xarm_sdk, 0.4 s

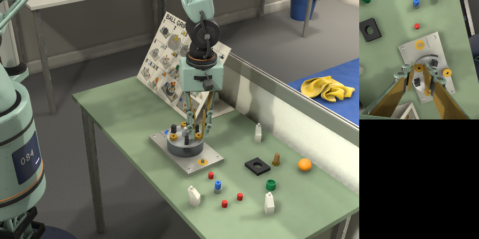R 589 261 855, 0 -1 -100, -93 -38 0, 24. Base. Camera 864 -924 1693, -23 80 -55, 96 28 1
arm.set_servo_cartesian([589.3, 260.7, 855.1, 179.9, -0.5, -67.8])
arm.set_gripper_position(114)
base.move(0.0, 0.0, 0.0)

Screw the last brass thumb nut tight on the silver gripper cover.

arm.set_servo_cartesian([588.7, 261.6, 855.1, 179.9, 0.5, -65.2])
arm.set_gripper_position(65)
